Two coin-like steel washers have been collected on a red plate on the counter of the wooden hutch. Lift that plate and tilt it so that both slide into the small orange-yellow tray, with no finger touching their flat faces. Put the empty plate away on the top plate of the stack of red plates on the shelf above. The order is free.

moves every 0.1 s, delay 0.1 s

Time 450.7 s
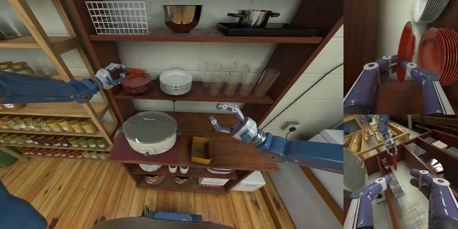C544 R545579334419476553537408515040t500471645i512528647m488528647e628543245 L436564399547501588500600499000t500508644i512491647m488491646e404521272

L498514509499499500500
L498515505495500502500
L498514500491500505500
L498511496487500507500
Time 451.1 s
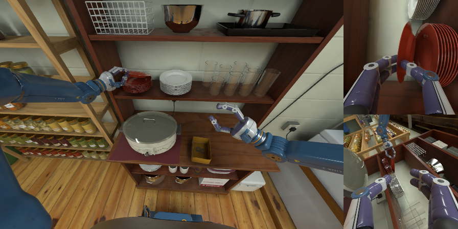C544 R545579334419476553537408515040t500471645i512528647m488528647e628543245 L436572403547506588498600494000t500508644i512491646m488491646e407523277

L497508494485500508500
L497507494485499508500
L497508494484499508500
L497509495484500508500i500516492m500515493
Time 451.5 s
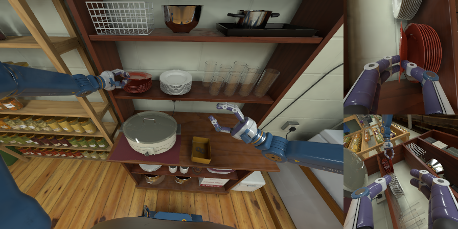C544 R545579334419476553537408515040t500471645i512528647m488528647e628543246 L436577402545530584487595473000t500509645i512493645m488493645e409521276

L497508495485500508500
L497508495487499507500
L497507495489499507500t500484492i500511495m500510496
L496503493493499504500t500494498i500503499m500503499
